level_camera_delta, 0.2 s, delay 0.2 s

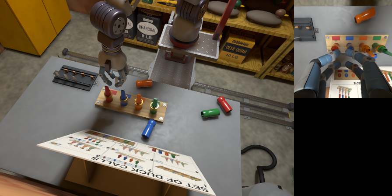R -90 559 427, -2 100 -5, 97 1 -23, 11, tips 18 -13 146, 18 13 147, -18 13 146, -18 -13 147. Camera 1583, 5 85 53, 100 -6 0

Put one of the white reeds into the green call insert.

R611505460491498501497t500501500i500498499m500500500r500500500
